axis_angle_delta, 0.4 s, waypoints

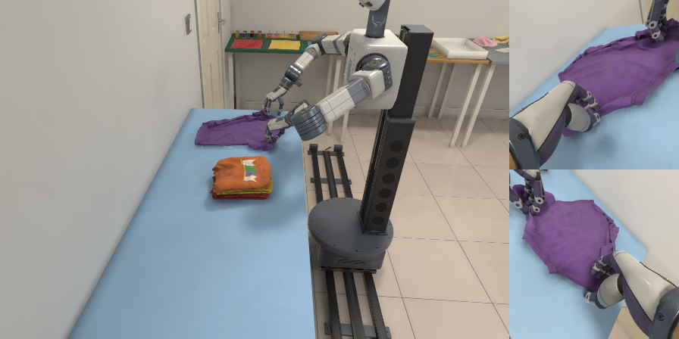R 439 -181 28, 0 11 -99, 91 41 5, 36, tips 15 21 124, 21 73 126, 4 73 125, -13 73 122, -28 75 109. L 434 64 15, 12 -14 -98, -96 25 -15, 0, tips 16 -42 122, 21 -56 125, 4 -56 125, -12 -52 122, -28 -54 109. Base. Camera 428 1546 816, 5 -83 -55, -100 -7 1

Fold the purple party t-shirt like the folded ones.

right position: 0.0 0.0 -1.2; gripper: 3.6; thumb: 0.0 0.1 0.0; index: 0.0 0.0 0.0; middle: 0.0 0.0 0.0; ring: 0.0 -0.2 0.0; little: 0.0 -0.2 0.0
left position: 0.0 0.0 -0.1; rotation: -0.14 0.96 0.25 0.1; thumb: 0.1 -1.0 -0.4; index: 0.0 0.8 -0.3; middle: 0.0 0.3 -0.1; ring: 0.0 -0.1 0.0; little: 0.0 0.0 0.0
